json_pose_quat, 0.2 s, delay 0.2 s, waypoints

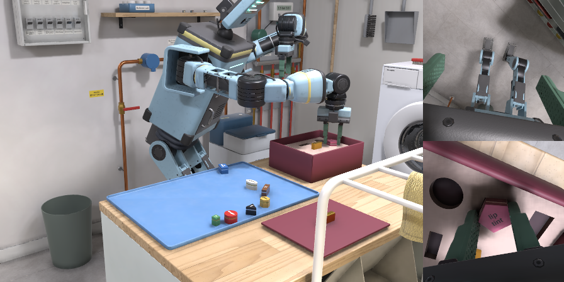R 607 -216 84, 1 0 -100, 100 6 1, 35. L 342 129 271, 0 0 -100, 0 -100 0, 110. Base. Camera 792 -1782 535, -37 88 -29, 92 39 0
{"right": {"position": [0.607, -0.216, 0.084], "rotation": [0.002, 0.686, 0.728, 0.001], "gripper": 0.035}, "left": {"position": [0.342, 0.129, 0.271], "rotation": [0.000, 1.000, 0.000, 0.000], "gripper": 0.110}, "base": [0.000, 0.000, 0.000]}

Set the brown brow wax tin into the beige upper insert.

{"right": {"position": [0.607, -0.217, 0.092], "rotation": [0.003, 0.689, 0.724, 0.002], "gripper": 0.042}}
